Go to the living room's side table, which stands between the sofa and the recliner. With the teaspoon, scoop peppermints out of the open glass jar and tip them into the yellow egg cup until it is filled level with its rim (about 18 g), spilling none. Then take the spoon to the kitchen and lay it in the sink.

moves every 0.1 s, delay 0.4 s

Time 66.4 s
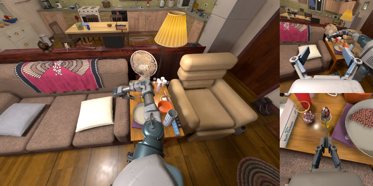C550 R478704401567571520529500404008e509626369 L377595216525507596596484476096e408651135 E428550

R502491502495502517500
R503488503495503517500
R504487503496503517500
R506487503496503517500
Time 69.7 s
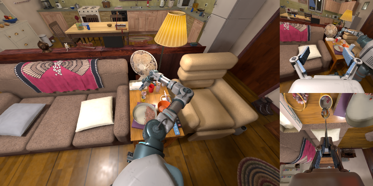C550 R497674410449586496508500400008e571623347 L376595216525507596596484476096e407651135 E428550

R507511534502508501500e479501515
R507518522502506502500
R507523510501503504500
R506523502501501506500
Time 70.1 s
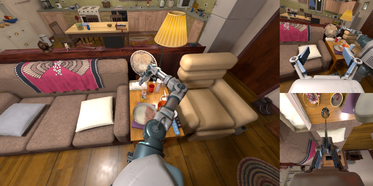C550 R496669424453588499499499400008e561621355 L376595216525507597596484476096e407651135 E428550

R506518499501500506500
R504511498501500504500
R502504498
hold
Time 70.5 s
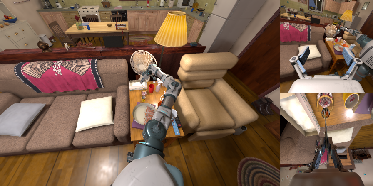C550 R499677435451587504491499400008e555621358 L376595216525507596596484476096e407651135 E428550

hold
R502501498501500503500
R504506498501500508500
R507511498501500512500
